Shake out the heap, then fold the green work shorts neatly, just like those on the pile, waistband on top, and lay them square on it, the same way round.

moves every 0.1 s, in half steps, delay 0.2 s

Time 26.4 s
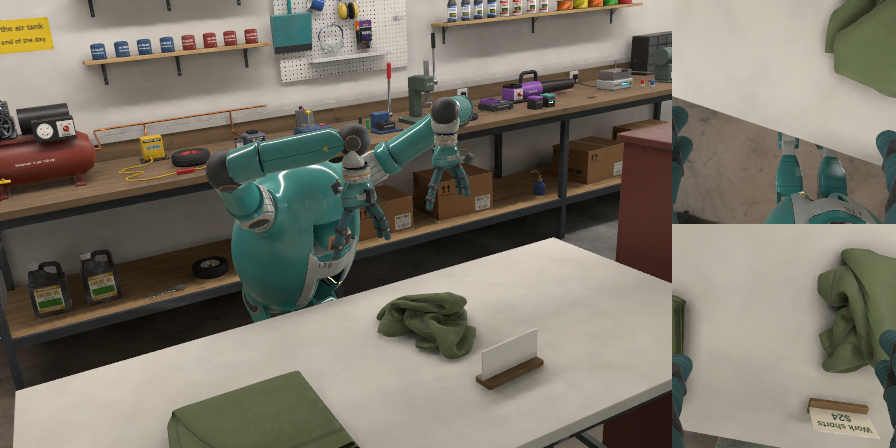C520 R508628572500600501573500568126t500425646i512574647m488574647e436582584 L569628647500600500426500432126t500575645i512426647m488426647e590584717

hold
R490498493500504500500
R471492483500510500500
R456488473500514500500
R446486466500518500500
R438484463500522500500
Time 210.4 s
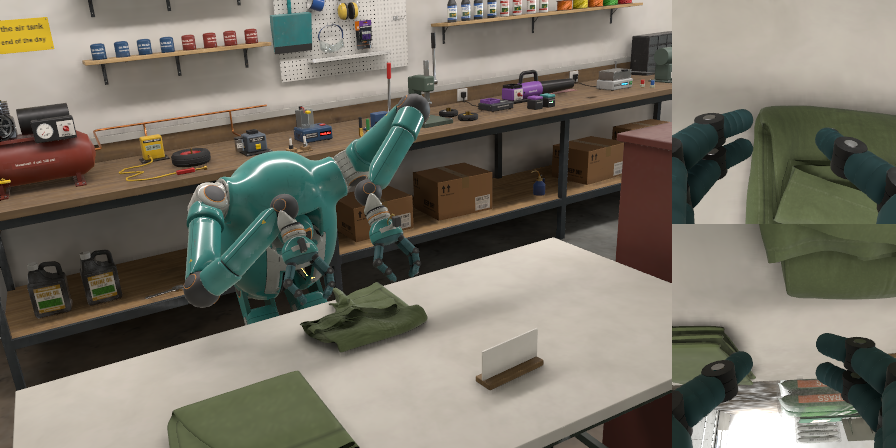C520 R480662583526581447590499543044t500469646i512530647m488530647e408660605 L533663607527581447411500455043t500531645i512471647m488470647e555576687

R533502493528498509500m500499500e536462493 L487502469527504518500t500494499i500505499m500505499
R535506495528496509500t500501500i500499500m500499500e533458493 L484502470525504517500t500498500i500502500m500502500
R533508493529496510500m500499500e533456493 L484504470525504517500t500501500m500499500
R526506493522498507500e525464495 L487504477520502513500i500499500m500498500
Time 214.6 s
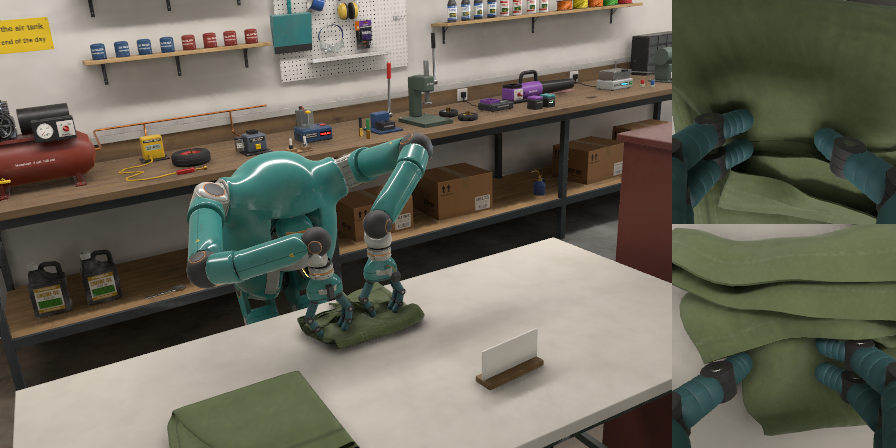C520 R485689592507600503590493544044t500469646i512530647m488530647e409647601 L519688611500600500410500457042t500530645i512471646m488470646e553598670

R484500528 L488498528
R484500528 L488498528
R484498528 L488500528e501482510
R485498526e482492498 L489500527
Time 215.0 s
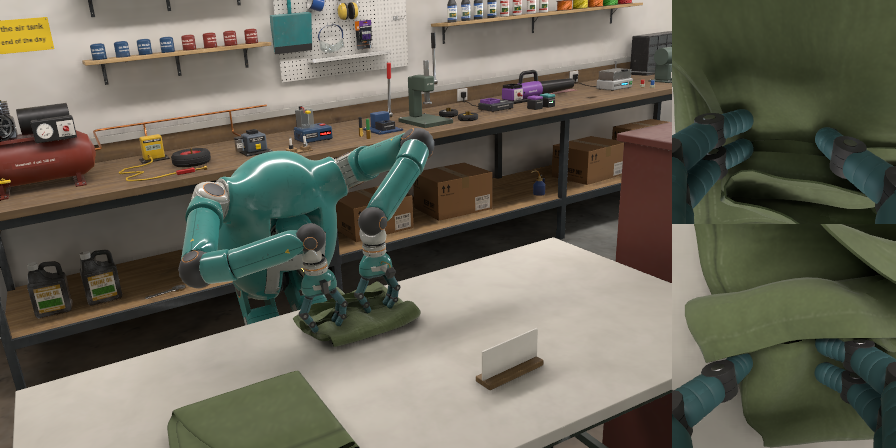C520 R481689598507600503590493544044t500469646i512530647m488530647e405648601 L516688617500600500410500457043t500531646i512471646m488470646e554595672

R490500515e488488497 L492498516
R497498505
L500502500
hold
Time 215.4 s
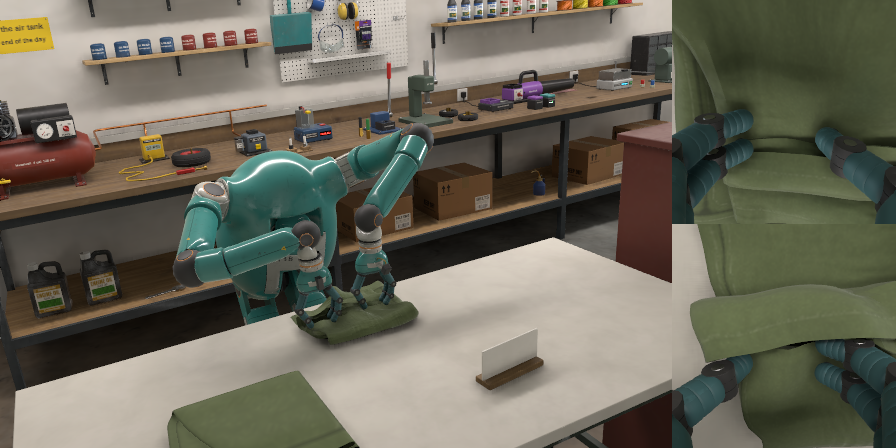C520 R479689602507600503590493544044t500469646i512530647m488530647e403647600 L515688621500600500410500457043t500531646i512471646m488470646e554593673

hold
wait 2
R499496502
R498492503
R498490503
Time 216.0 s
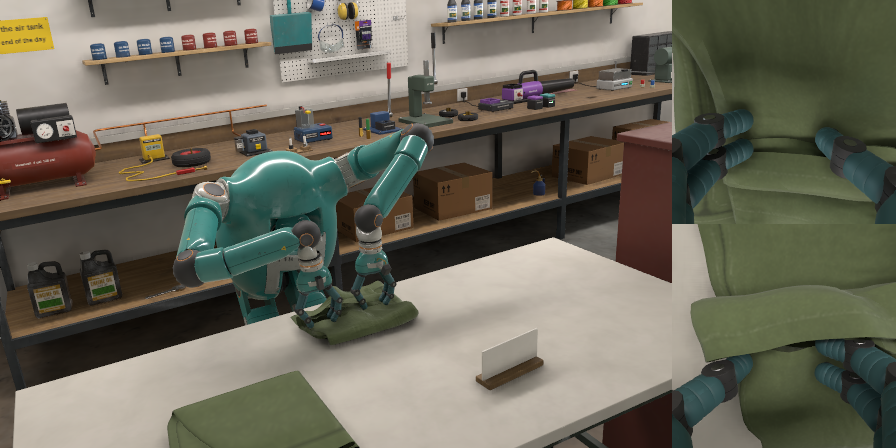C520 R479689602506600503590493544044t500469646i512530647m488530647e403647600 L515688621500600500410500457043t500531646i512471646m488470646e554593673

R498492506
R497494512
R494496516e492486497
R494496520e491480496
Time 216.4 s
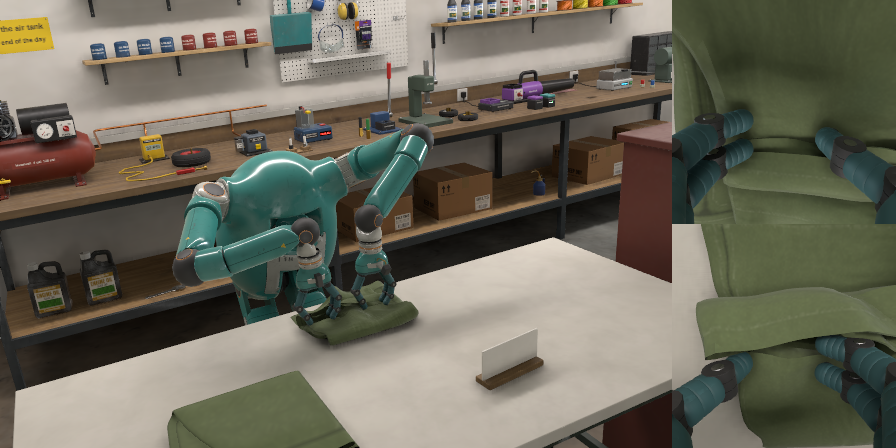C520 R478687603506600503590493544044t500469646i512530647m488530647e402646600 L515688621500600500410500457043t500531646i512471646m488470646e554593673

R493496524e492484497
R494498527e494494498
R494498527
R494500527
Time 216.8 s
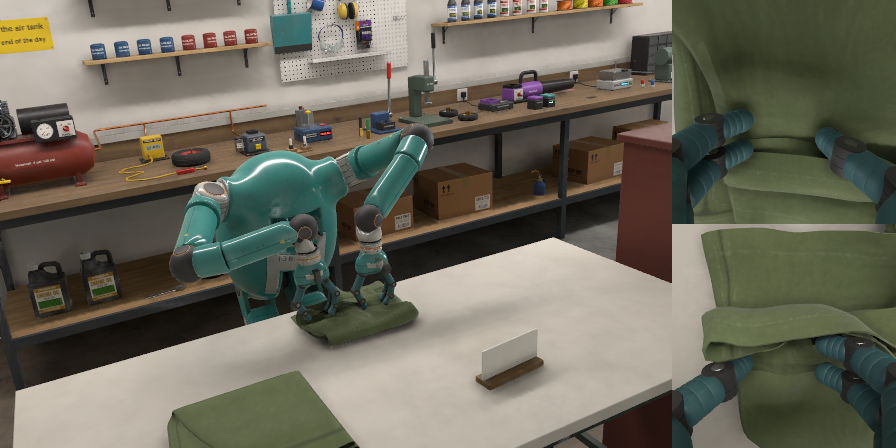C520 R477686608506600503590493544044t500469646i512530647m488530647e401643600 L515688621500600500410500457043t500531646i512471646m488470646e554593673

R494500527
R494500527
R495500528
R494502530
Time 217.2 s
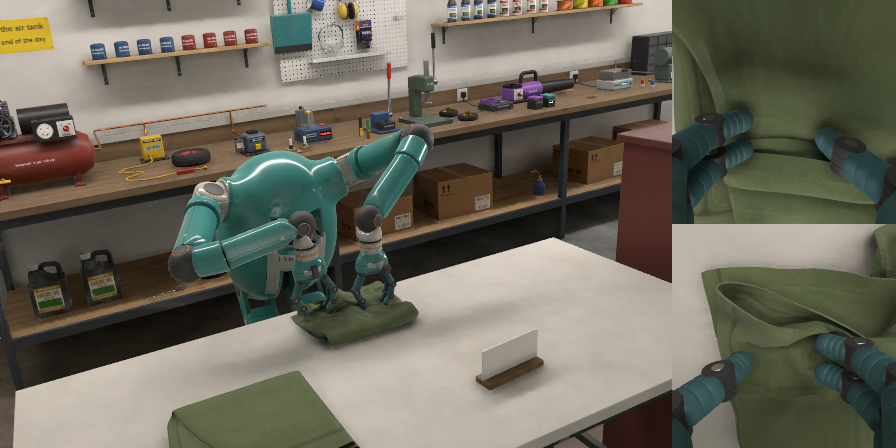C520 R476686614506600503590493544044t500469646i512530647m488530647e400643600 L515688621500600500410500457043t500531646i512471646m488470646e554593673

R495502528
R496500517
hold
R500500500
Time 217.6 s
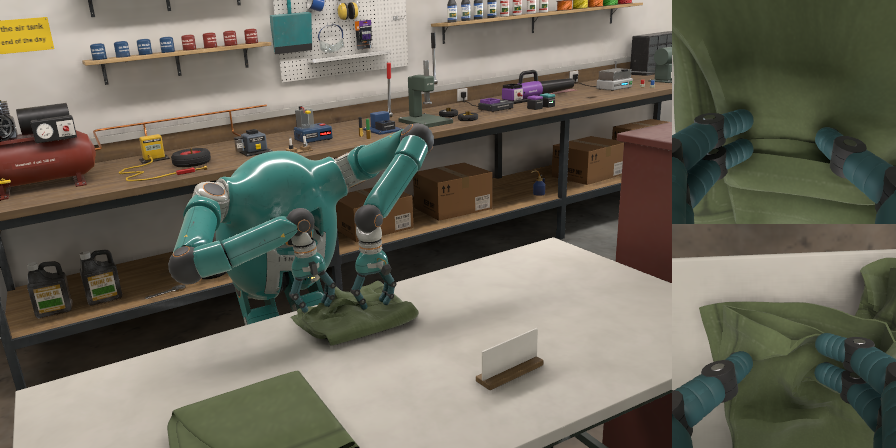C520 R475686620507600503590493544044t500469646i512530647m488530647e401644600 L515688621500600500410500457043t500531646i512471646m488470646e554593673

hold
R500498500500498500500t500498500i500502500m500502500
R496488495498488499500
R492476490497476501500t500496500i500504500m500504500
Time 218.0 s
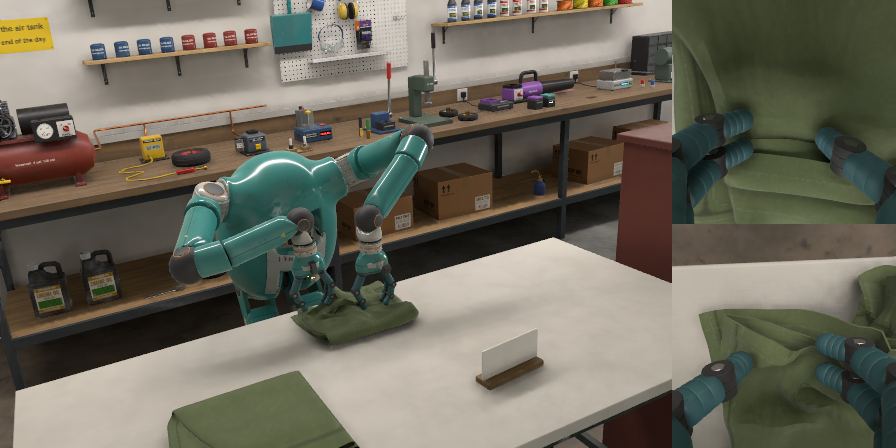C520 R474686620506600503589493544044t500469646i512530647m488530647e401644600 L515688621500600500410500457043t500531646i512471646m488470646e554593673

R489472491497470501500e492464494
R491472492497468501500t500497500i500503500m500504500e490454493
R491474489497470501500t500498500i500503500e491464496 L498498503
R492474487499470502500t500496500i500504500m500504500 L495496504
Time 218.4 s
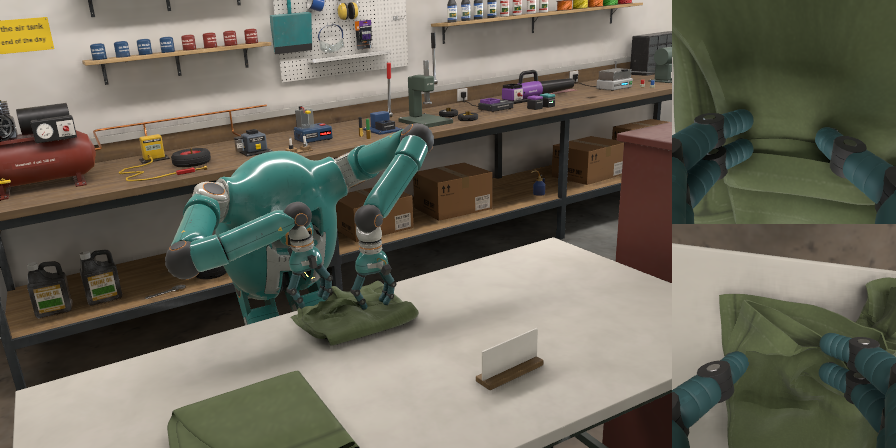C520 R473681618506600503580494559050t500465646i512533647m488533647e399640599 L515688621500600500410500457043t500531646i512471646m488470646e554593673

R494474484499468502500 L494494506
R500472478497464501500t500496500i500503500m500504500 L493496507
R506472470497464501500i500503500 L493496507
R511472466497464501500t500496500i500504500m500504500e508472498 L492496509
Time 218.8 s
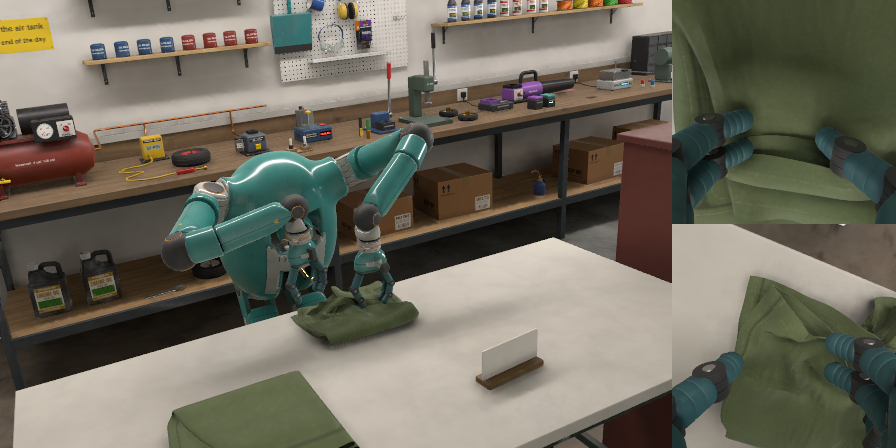C520 R471674614505600502561495579058t500461646i512537647m488537647e398633598 L513687622500600500410500457043t500531646i512471646m488470646e554592673

R516474462498464499500e513472499 L491496511
R518476459497464501500t500496500i500504500m500504500e517480499 L491498511
R521482461497464501500e522486500 L489498512
R523488465497462501500t500497500i500504500m500504500e522482500 L488498514
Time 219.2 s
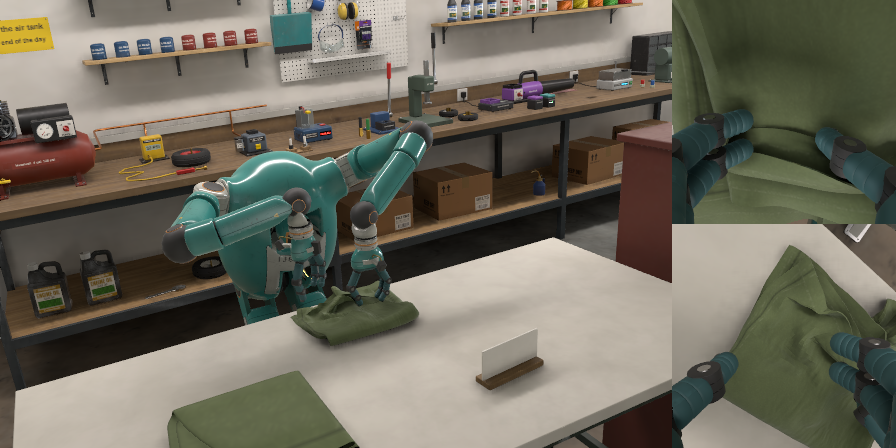C520 R474669606504600502537497593066t500458646i512541647m488541647e400628598 L512686624500600500410500457043t500531646i512471646m488470646e553591674

R520492470499464502500e519484501 L488498514
R521494473499466502500t500497500i500503500m500503500 L487498515
R522496474497466501500 L487500515
R521498476497466501500t500497500i500503500m500503500 L489502517
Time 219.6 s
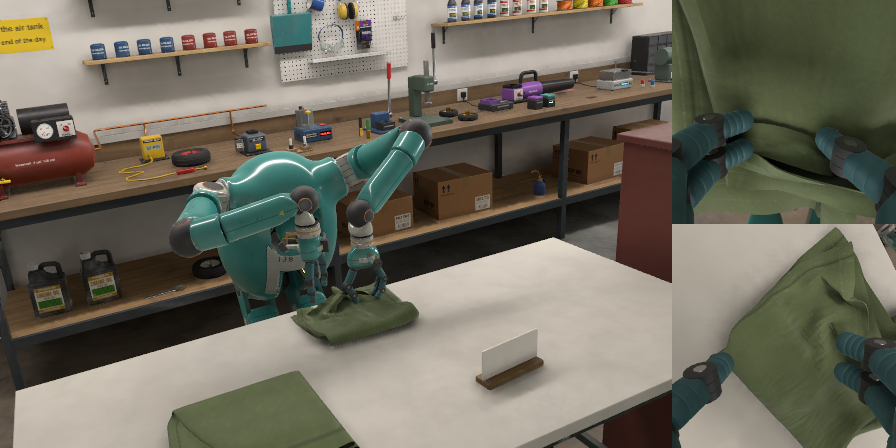C520 R479666599503600502510498599072t500455646i512544647m488544647e406625598 L509686628500600500410500457043t500531646i512471646m488470646e553589674

R521498476497466501500 L489500519
R521498476497464501500t500497500i500504500m500503500 L488500521
R521498476499464502500 L487500523t500500499
R521498476499466502500t500496500i500503500m500503500 L488500525
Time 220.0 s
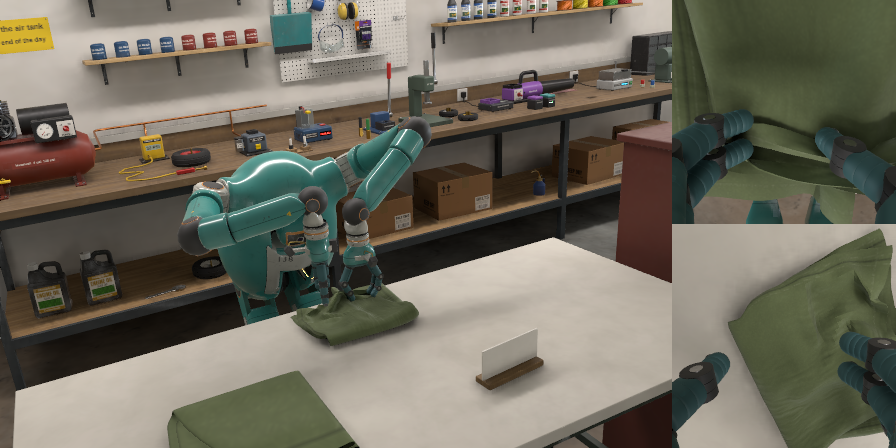C520 R483666594502600501487499599077t500452646i512547647m488547647e410625599 L507686631500600500410500457043t500531646i512471646m488470646e552588675

R521498476497466501500i500502500 L488500525
R519500479497468501500m500502500 L489500524
R512500489497480501500 L492500516
hold
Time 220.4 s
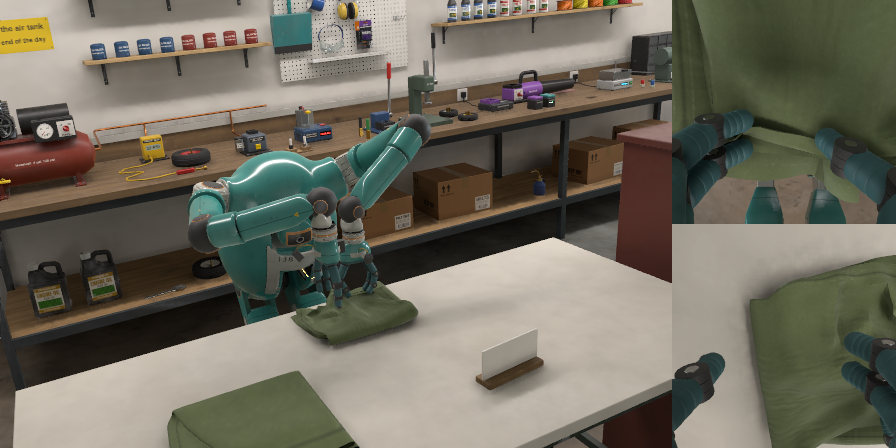C520 R489666588500600501459500591084t500448646i512550647m488550647e417624600 L504686637500600500410500457043t500531645i512471646m488470646e552586676

R500500500500500500500
hold
Lt500500501
R500500500
hold
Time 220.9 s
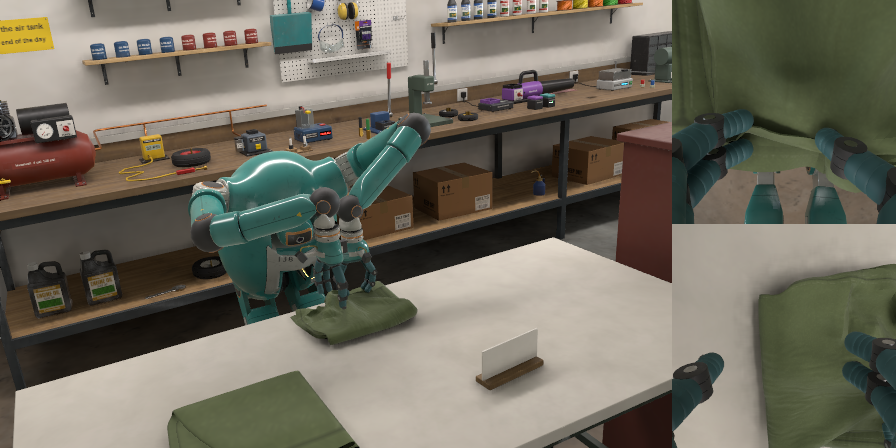C520 R489666588500600500456500590084t500448646i512550647m488550647e418624600 L503686638500600500410500457043t500531645i512471646m488470646e552586676

hold
hold
hold
hold
hold
hold
Lt500501500
hold
hold
hold
hold
Lt500500499
hold
hold
hold
hold
hold
Lt500501501
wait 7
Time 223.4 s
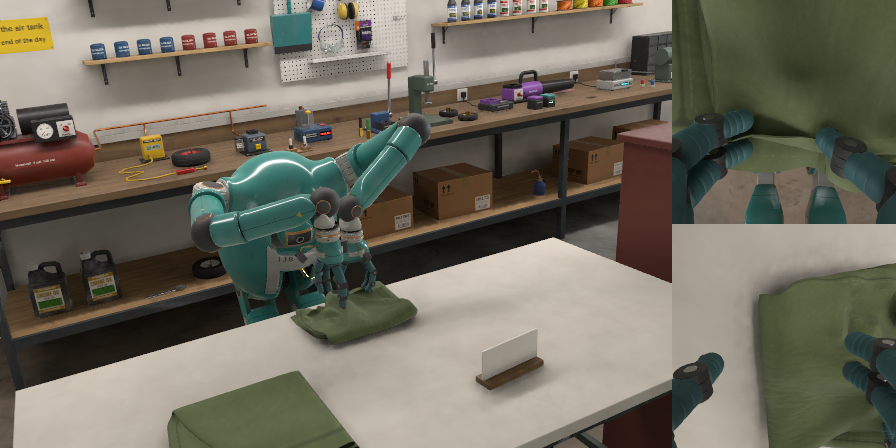C520 R489666588500600500456500590084t500448646i512550647m488550647e418624600 L503686638500600500410500457043t500531646i512471646m488470646e552586676

hold
Lt500499500
hold
hold
hold
hold
hold
Lt500501500
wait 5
L494500513
L488500525
L486500529e492484504
L488498525
L492498519
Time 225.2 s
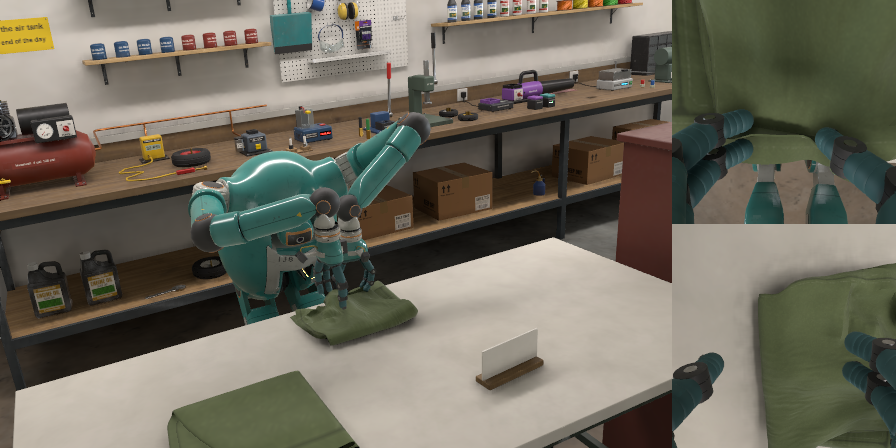C520 R489666588500600500456500590084t500448646i512550647m488550647e418624600 L502686641500600500410500457043t500531646i512471646m488470646e551584677

L498498513502498501500t500501500i500498500m500499500
L502492508502494501500
L506482506500490500500t500502500i500498500m500498500
L507472504500488500500
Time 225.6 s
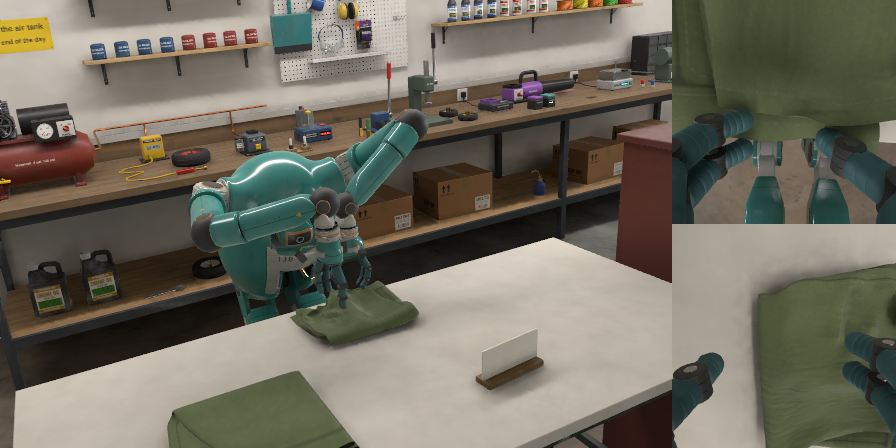C520 R489666588500600500456500590084t500448646i512550647m488550647e418624600 L501686645500600500410500456044t500531646i512470646m488470646e551583678

L508466503500488500500t500502500i500498500m500497500
L507464500500488500500m500498500
L508468498500486500500t500503500i500497500m500497500
L512472493500478500500
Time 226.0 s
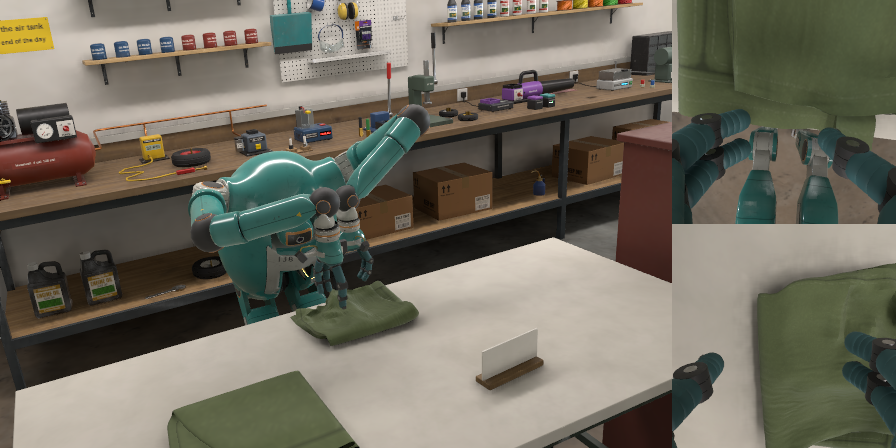C520 R489666588500600500456500590084t500448646i512550647m488550647e418624600 L502679646500600500415500448048t500533646i512468646m488468646e553579683

L515474488500468500500t500504500i500496500m500496500
L522476481500464500500
L527476475500464500500t500504500i500496500m500496500
L532478471500464500500
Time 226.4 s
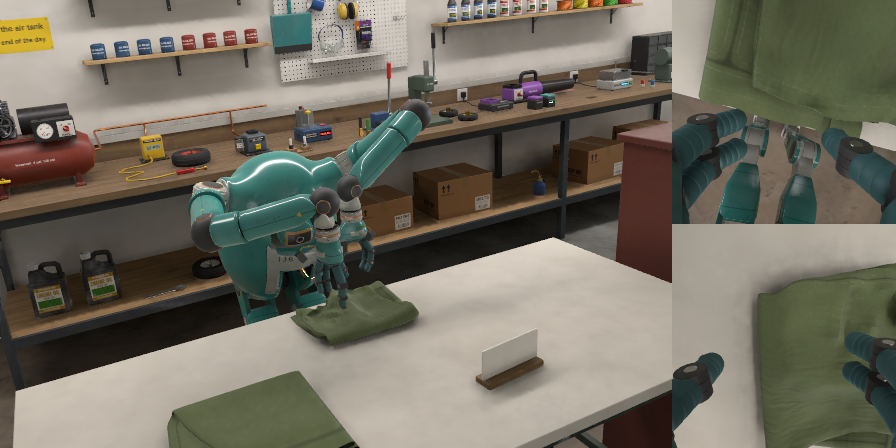C520 R489666588500600500456500590084t500448646i512550647m488550647e418624600 L504674645500600500424500435053t500536646i512466646m488466646e554578686

L535480466500464500500t500504500i500496500m500496500
L536482464500464500500
L534486463501464498500t500503500i500496500m500496500
L533490465501464498500
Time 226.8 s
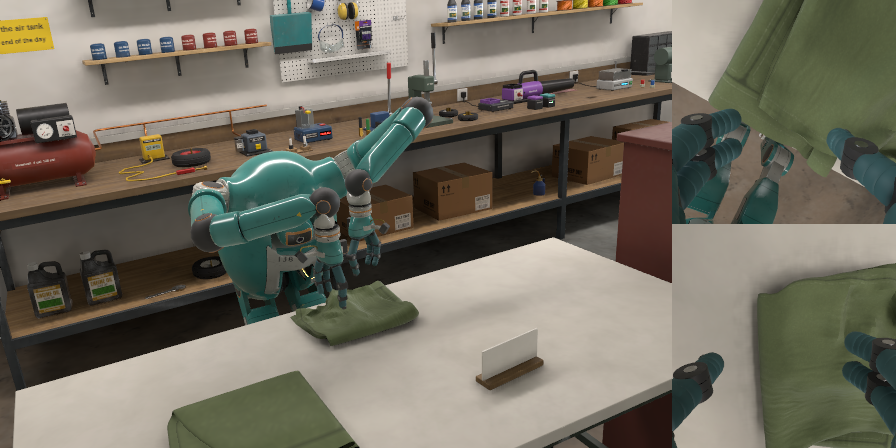C520 R489666588500600500456500590084t500448646i512550647m488550647e418624600 L511669638500600499445499417060t500540645i512462646m488462646e556577688

L531494468500464500500t500503500i500497500m500497500
L530496470500466500500e506512494
L526498472500468500500t500503500i500497500m500497500
L523498470500468500500
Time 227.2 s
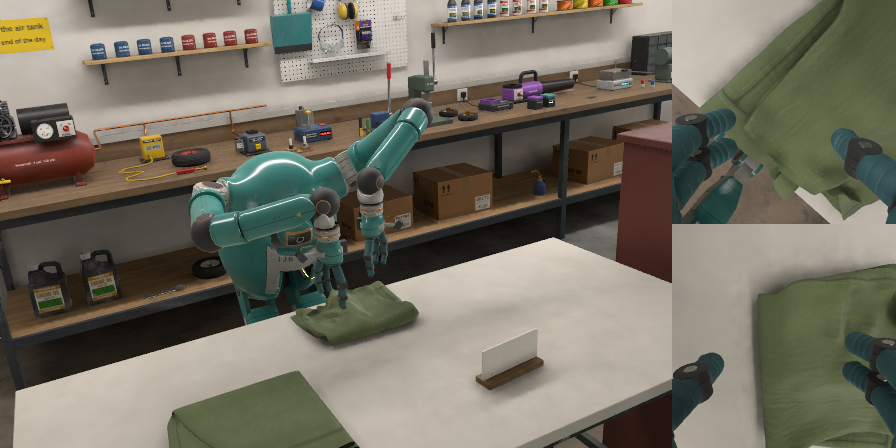C520 R489666588500600500456500590084t500448646i512550647m488550647e418624600 L519666630500600500473500404068t500543645i512458646m488458646e557579687

L522498471500468500500t500503500i500497500m500497500
L520500470498468499500
L520500470498468499500t500503500i500497500m500497500
L519498467500468500500
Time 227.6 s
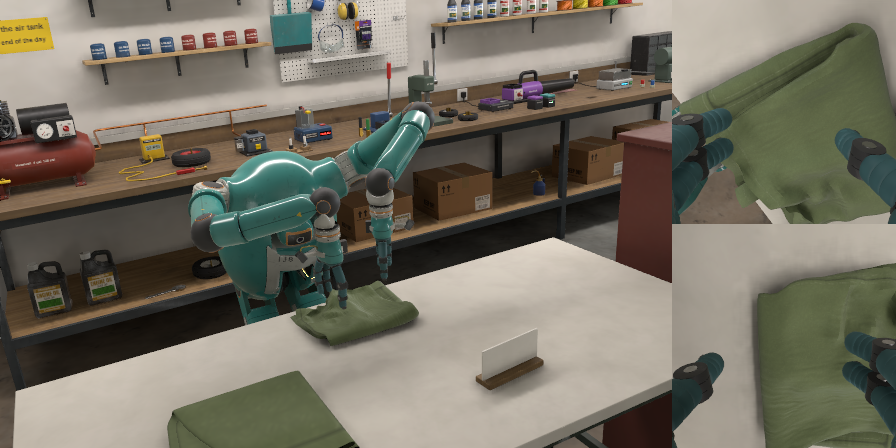C520 R489666588500600500456500590084t500448646i512550647m488550647e418624600 L524666623499600500497500400073t500546646i512455646m488455646e556580685

L519500467500468500500t500503500i500496500m500497500
L518500469500468500500i500497500
L516500470500470500500t500503500i500497500m500497500
L514500468500470500500i500498500
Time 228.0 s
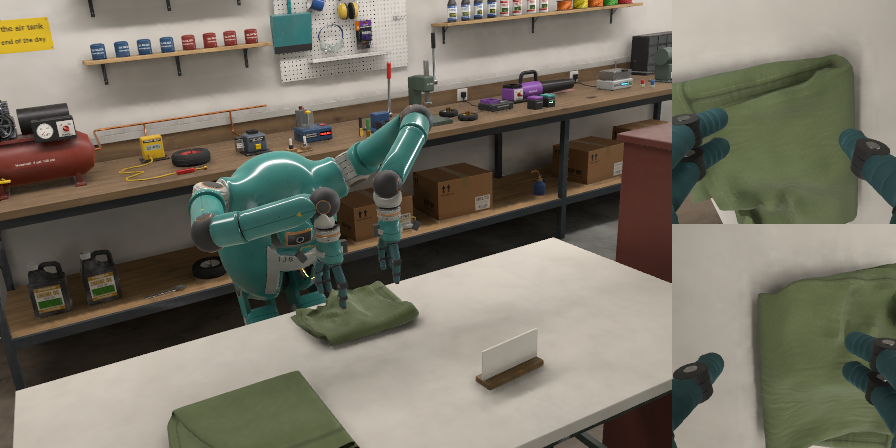C520 R489666588500600500456500590084t500448646i512550647m488550647e418624600 L528666616500600500522500402079t500549646i512452646m488452646e554582681

L513500470500470500500m500498500
L508500481498482499500
Le492494497
hold
